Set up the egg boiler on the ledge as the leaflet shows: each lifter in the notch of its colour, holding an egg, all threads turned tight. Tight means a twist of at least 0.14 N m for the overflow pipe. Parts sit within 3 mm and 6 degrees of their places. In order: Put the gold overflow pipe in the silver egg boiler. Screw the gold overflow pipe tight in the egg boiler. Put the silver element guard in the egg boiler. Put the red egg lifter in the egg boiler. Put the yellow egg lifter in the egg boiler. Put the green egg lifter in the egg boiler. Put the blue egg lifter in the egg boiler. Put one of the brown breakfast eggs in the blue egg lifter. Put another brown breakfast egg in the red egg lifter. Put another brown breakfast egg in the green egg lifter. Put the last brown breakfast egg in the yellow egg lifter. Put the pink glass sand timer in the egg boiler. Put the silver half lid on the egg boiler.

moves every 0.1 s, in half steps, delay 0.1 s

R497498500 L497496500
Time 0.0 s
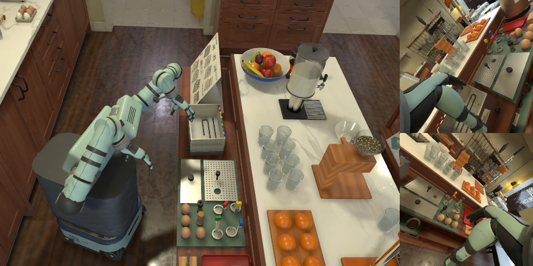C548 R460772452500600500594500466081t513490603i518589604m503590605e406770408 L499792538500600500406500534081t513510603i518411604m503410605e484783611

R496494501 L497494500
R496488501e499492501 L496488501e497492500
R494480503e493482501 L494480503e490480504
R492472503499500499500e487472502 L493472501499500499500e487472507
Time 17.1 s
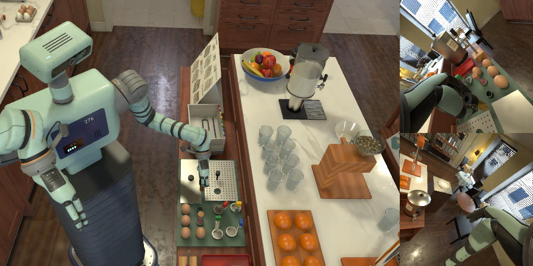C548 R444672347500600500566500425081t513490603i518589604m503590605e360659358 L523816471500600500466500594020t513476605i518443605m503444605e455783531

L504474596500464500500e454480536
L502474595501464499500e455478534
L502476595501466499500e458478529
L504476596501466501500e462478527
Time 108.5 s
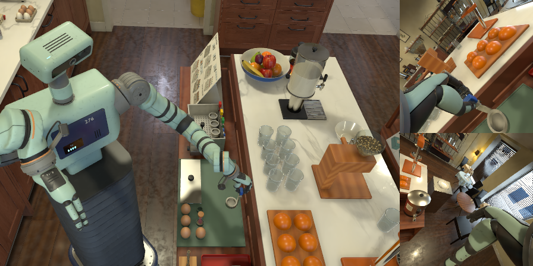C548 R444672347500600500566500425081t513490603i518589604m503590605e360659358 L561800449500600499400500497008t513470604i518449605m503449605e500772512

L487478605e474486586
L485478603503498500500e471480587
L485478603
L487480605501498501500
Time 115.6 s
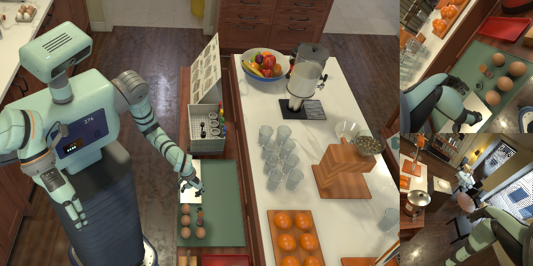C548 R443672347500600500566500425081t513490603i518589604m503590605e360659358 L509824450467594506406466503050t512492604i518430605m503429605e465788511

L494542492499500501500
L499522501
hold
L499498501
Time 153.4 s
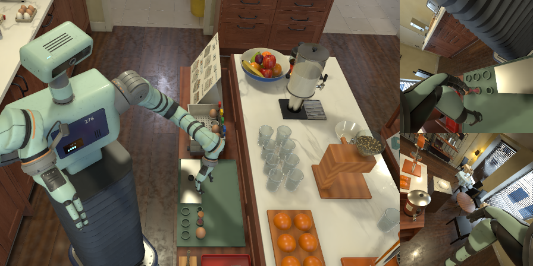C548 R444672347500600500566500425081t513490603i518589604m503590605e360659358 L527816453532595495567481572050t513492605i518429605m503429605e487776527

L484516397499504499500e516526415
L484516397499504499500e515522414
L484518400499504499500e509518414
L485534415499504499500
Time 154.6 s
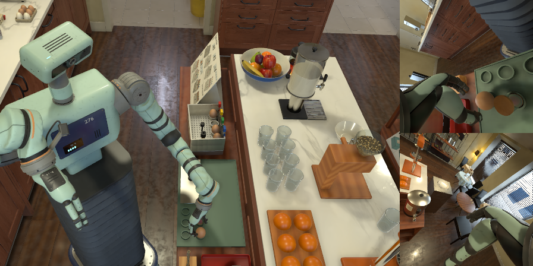C548 R444672347500600500566500425081t513490603i518589604m503590605e360659358 L522833420533594493570481569050t513492605i518429605m503429605e488783498

L502448513t500496500i500503500m500501500
L503440540500498500500t500499500i500502500m500502500e506492537
L508444569t500497500i500502500e502490558
L509460590499496501500t500501500i501500500
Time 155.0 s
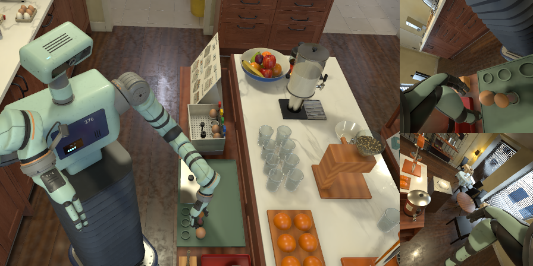C548 R444672347500600500566500425081t513490603i518589604m503590605e360659358 L523821428533594493569481570045t513489605i517432605m503431605e489781506

L511476600i500499500
L512484605500496500500t500501500i500499500
L512486605500496500500e478480579
L512484605500496500500e474478575
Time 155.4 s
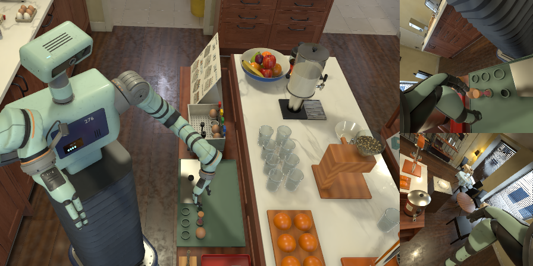C548 R444672347500600500566500425081t513490603i518589604m503590605e360659358 L526817450533594493567482572046t513490605i518431605m503431605e485777525

L512484605500496500500e474474575
L511484603500496500500e472470571
L511482603500496500500e471468564
L512482605500496500500e469466560
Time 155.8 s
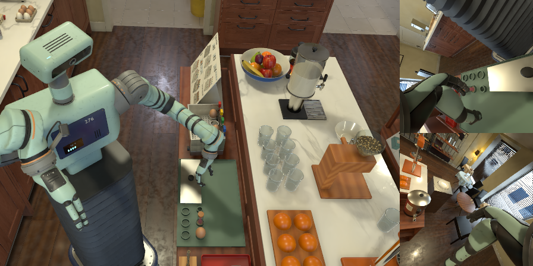C548 R444672347500600500566500425081t513490603i518589604m503590605e360659358 L529814473534594493565482574046t513490605i518431605m503431605e479771541

L511484603500496500500e468466553
L511484603e469468548
L511482603500496500500e471468544
L512484602e472468540
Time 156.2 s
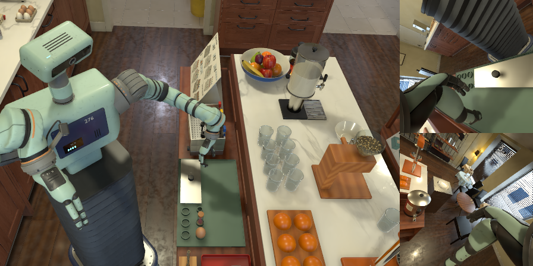C548 R444672347500600500566500425081t513490603i518589604m503590605e360659358 L532810496534594493562483576046t513490605i518431605m503431605e472764552

L511482600501496499500e475468534
L511482603501496499500e478470528
L512484602500496500500
L511484600500496500500
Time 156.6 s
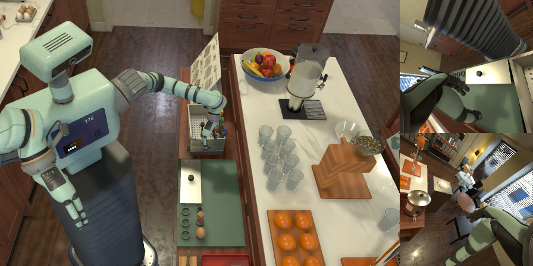C548 R444672348500600500566500425081t513490603i518589604m503590605e360659358 L534807519534594494560483578046t513490605i518431605m503431605e467757559

L511482600501496499500
L511482600501496499500
L511486600500496500500
L511496597500496500500
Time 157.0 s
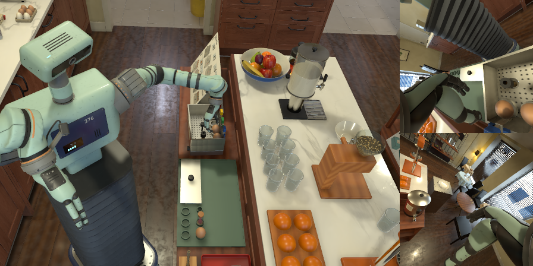C548 R444672348500600500566500425081t513490603i518589604m503590605e360659358 L537804542535594494558484580046t513490605i518431605m503431605e467750563

L511512586501496499500
L506542557
L503562528503498500500
L500560508
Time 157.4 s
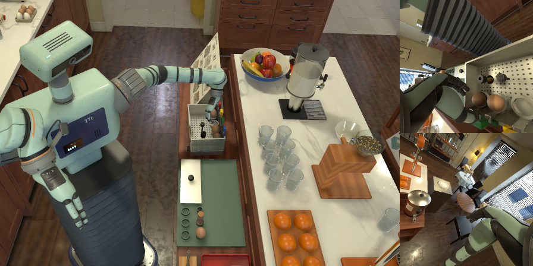C548 R444672348500600500566500425081t513490603i518589604m503590605e360659358 L539813556535593494556484581046t513490605i518431605m503432605e471753560

L497546500
L497524497
hold
hold
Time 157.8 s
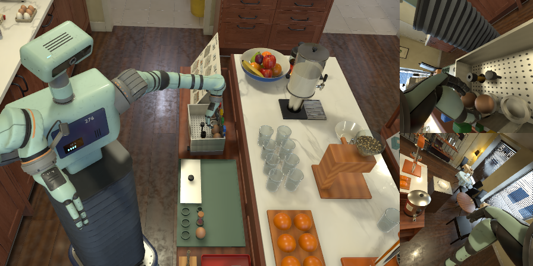C548 R444672348500600500566500425081t513490603i518589604m503590605e360659358 L539819556535594495556484581046t513490605i518431605m503431605e472756558

hold
L506514500
L510530501
L508534500
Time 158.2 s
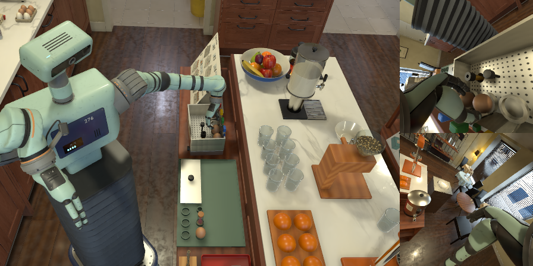C548 R443672348500600500566500425081t513490603i518589604m503590605e360659358 L540823556535594495556484581046t513490605i518431605m503431605e475758556

L506532500
L501528499
L499524499
L499512499
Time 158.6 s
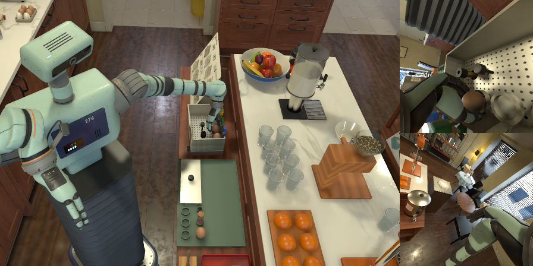C548 R444672348500600500566500425081t513490603i518589604m503590605e360659358 L541830556535594495556484581046t513490605i518431605m503431605e478760552

hold
hold
Lt500498500i500503500m500503500
Lt500495500i500505500m500505500
Li500505500
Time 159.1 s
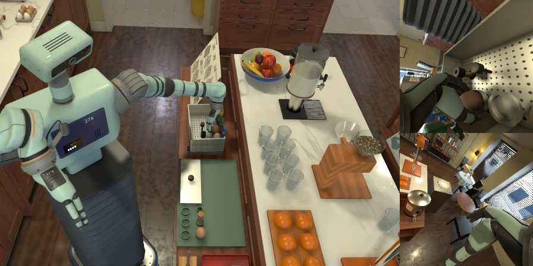C548 R444672348500600500566500425081t513490603i518589604m503590605e360659358 L541831556535594495556483581042t513488605i518434605m503434605e478760552

Lt500495500i500505500m500505500
Lt500499500i500501500m501500500
Lt500495499i500503500m500501500
Lt500490498i500506499m500502499
Lt501489498i500507499m500504499
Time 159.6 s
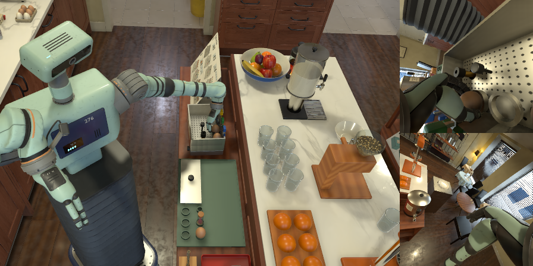C548 R444672348500600500566500425081t513490603i518589604m503590605e360659358 L541831556535594495556483581038t513486605i518435606m503435605e478760552

Lt501489498i500508499m500505499
Lt500493499i499506499m500504499
hold
hold
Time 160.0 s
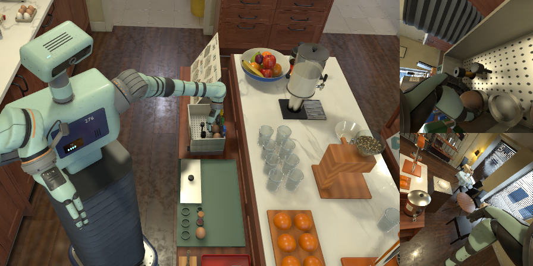C548 R444672348500600500566500425081t513490603i518589604m503590605e360659358 L541831556535594495556483581037t513486604i518436605m503436605e478760552

hold
L499494499501500501500
L499490499504500504500
L500490497510500510500
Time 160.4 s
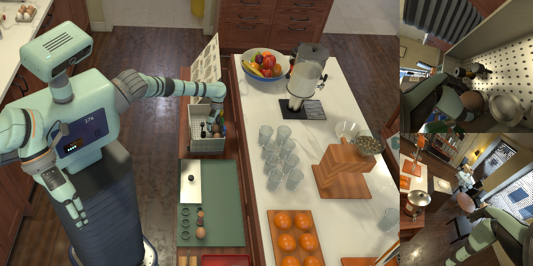C548 R444672348500600500566500425081t513490603i518589604m503590605e360659358 L541830556534594496556483581037t513486604i517436605m503436605e479760552

L501494496514500514500
L501498496509500511500
L500502497
hold
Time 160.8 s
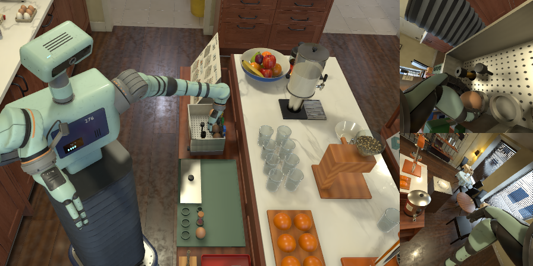C548 R444672348500600500566500425081t513490603i518589604m503590605e360659358 L541831556526596502558482580037t513486604i517436605m503436605e482759551

L499498499
hold
hold
hold
hold
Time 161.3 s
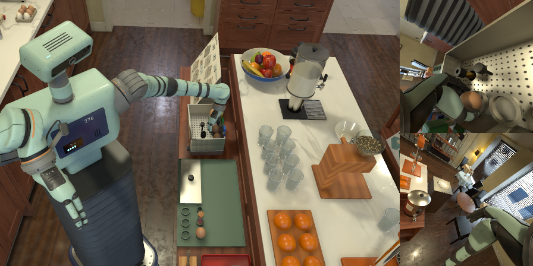C548 R444672348500600500566500425081t513490603i518589604m503590605e360659358 L541831556526596502558482580037t513486604i517436605m503436605e482759551

Lt500496500i500503500m500502500
Lt499500500i500501500m500501500
Lt500501500i500499500m500499500
Lt500501500i500498500m500498500
Lt500502500i500497500m500497500
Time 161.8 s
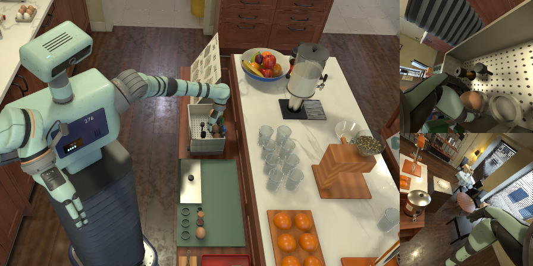C548 R444672348500600500566500425081t513490603i518589604m503590605e360659358 L541831556526596502558482580040t513487605i518435605m503435605e482759551

Lt500503500i500497500m500497500
hold
Li500498500m500498500
hold
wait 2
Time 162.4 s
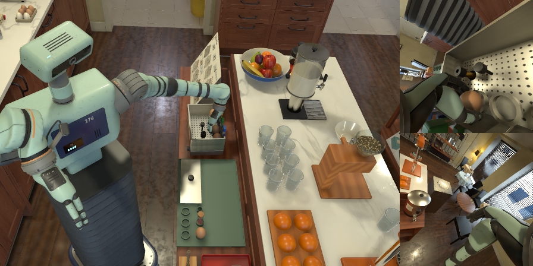C548 R444672348500600500566500425081t513490603i518589604m503590605e360659358 L542831556526596502558482580046t513490605i518431605m503431605e482759551

L500498500
hold
L500496500
hold
hold
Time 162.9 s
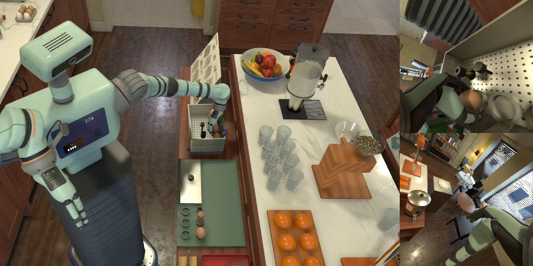C548 R444672348500600500566500425081t513490603i518589604m503590605e360659358 L542831556526596502558482580046t513490605i518431605m503431605e482759551

hold
L494472500
L493446501t500502500i500498500m500498500
L493428501
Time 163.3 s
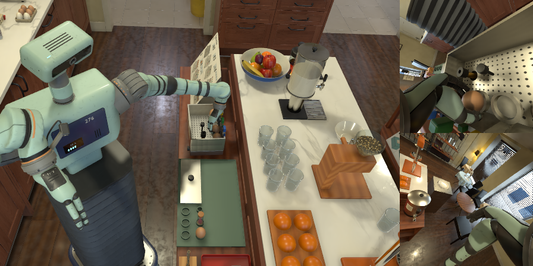C548 R444672348500600500566500425081t513490603i518589604m503590605e360659358 L541825556527596503558482580047t513491605i518431605m503431605e479757554

L496414499500500500500e479468533
L497408494
L496408484
L491426455497502500500
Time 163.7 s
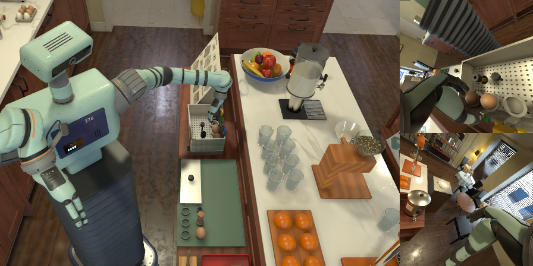C548 R444672348500600500566500425081t513490603i518589604m503590605e360659358 L541806555527596503557481580050t513492605i518429605m503429605e475748562

L489450425497504500500
L486478405497504500500
L484500397497504500500
L484510394499504499500
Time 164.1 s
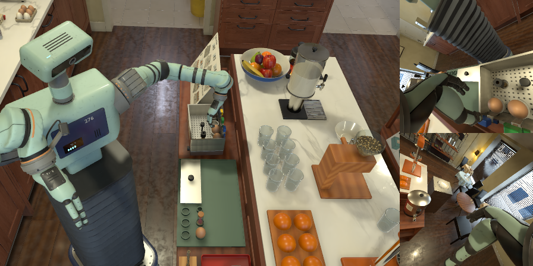C548 R444672348500600500566500425081t513490603i518589604m503590605e360659358 L538801536527596502559481578050t513492605i518429605m503429605e472747563

L484514391499504499500
L484516391496504499500e508538474
L484516391496504499500e512540470
L484516391497504497500e520536469
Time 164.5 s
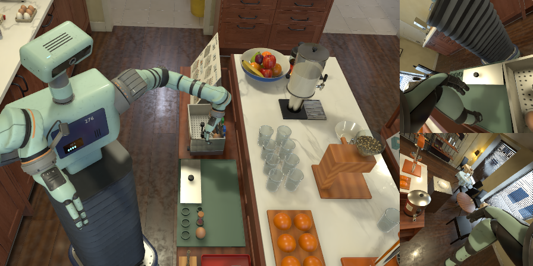C548 R444672348500600500566500425081t513490603i518589604m503590605e360659358 L535805512529596501562481576050t513492605i518429605m503429605e474755558

L482516393499504499500e522536466
L484514391497506500500e525538460
L484514391496506499500
L482516393497504497500
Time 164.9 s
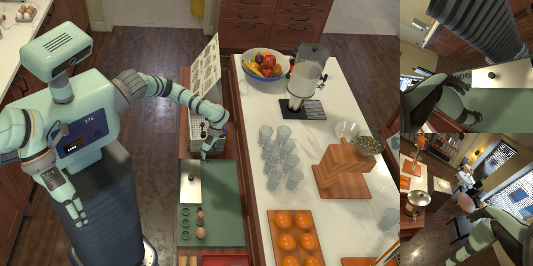C548 R444672347500600500566500425081t513490603i518589604m503590605e360659358 L532809488530596499564481574050t513492605i518429605m503429605e480763549

L484516394499504499500
L484514394499504499500e528538438
L484514394497504497500e522540432
L484514394e522536429
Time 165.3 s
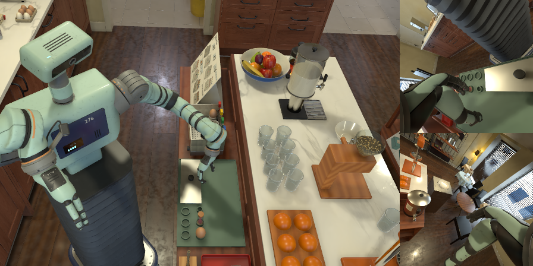C548 R444672347500600500566500425081t513490603i518589604m503590605e360659358 L528814465531595497566481572050t513492605i518429605m503429605e486771536

L482516395497504500500e521534425
L482516395496504499500e518532422
L484514397497504497500e515528419
L484514397497504497500e512524414
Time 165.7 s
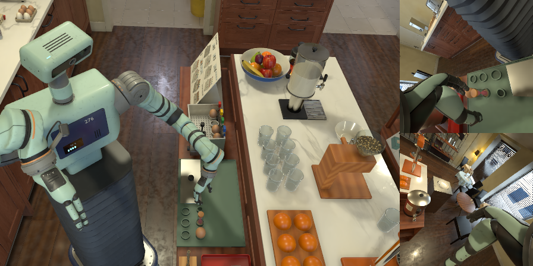C548 R444672347500600500566500425081t513490603i518589604m503590605e360659358 L525818441531595495568481571050t513492605i518429605m503429605e490778518

L484518400499504499500e506518414
L485536415499504499500
L487552434
L491552460
